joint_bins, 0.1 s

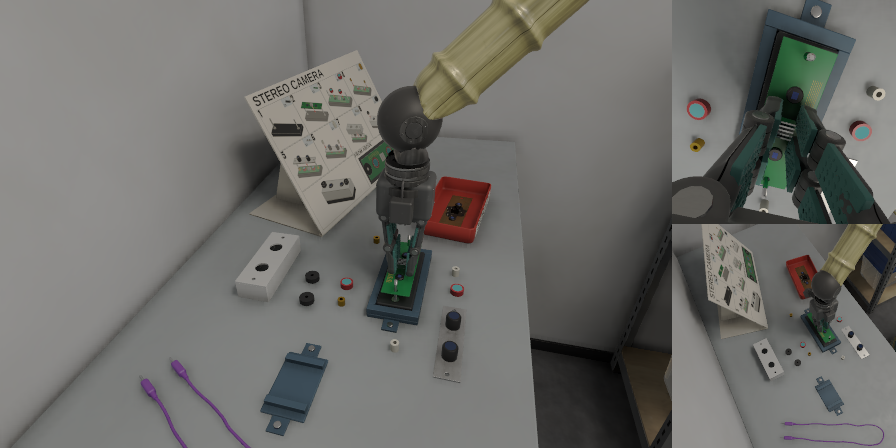R joints 137 8 19 96 -25 -47 107, 788 -122 60, 0 0 -100, -99 -17 0, 15. Torso joints 487. Camera 609 433 498, 40 -74 -54, -89 -45 -5

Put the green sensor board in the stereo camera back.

128 128 128 128 128 129 128 22 128
